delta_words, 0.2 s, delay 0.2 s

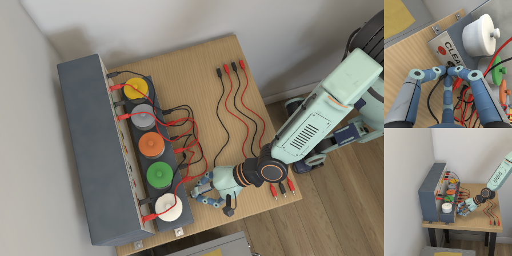R -5 975 146, -73 65 -20, -54 -38 75, 7, tips 0 -13 145, 7 4 144, -12 7 146. Camera 1026, -2 94 33, 100 2 0

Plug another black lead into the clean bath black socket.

R left 10 down 1 near 3 tipleft 1 close 7t500511495i492495494m514488491
